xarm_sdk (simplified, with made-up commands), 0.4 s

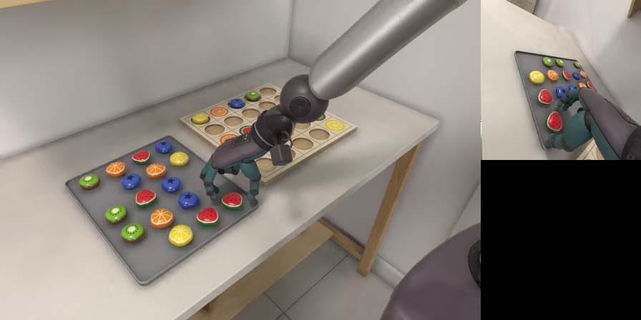R 469 182 788, 0 1 -100, 65 76 1, 56, tips 15 12 124, 24 82 125, 6 82 126, -10 40 66, -21 39 59. Camera 53 424 1256, 66 -41 -62, -53 -85 0
arm.set_servo_cartesian([468.9, 181.9, 788.4, 179.6, -0.1, 139.8])
arm.set_gripper_position(493)
arm.move_thumb(15.1, 11.5, 124.1)
arm.move_index(24.1, 82.2, 125.3)
arm.move_middle(6.5, 82.3, 125.5)
arm.move_ring(-9.7, 40.3, 66.0)
arm.move_little(-21.1, 39.5, 59.4)

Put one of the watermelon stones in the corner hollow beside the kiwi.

arm.set_servo_cartesian([468.8, 181.9, 768.2, 179.7, 0.0, 139.9])
arm.set_gripper_position(494)
arm.move_thumb(15.0, 11.8, 124.1)
arm.move_index(24.0, 82.7, 125.3)
arm.move_middle(6.4, 83.0, 125.5)
arm.move_ring(-9.8, 39.7, 65.7)
arm.move_little(-20.8, 39.5, 59.4)
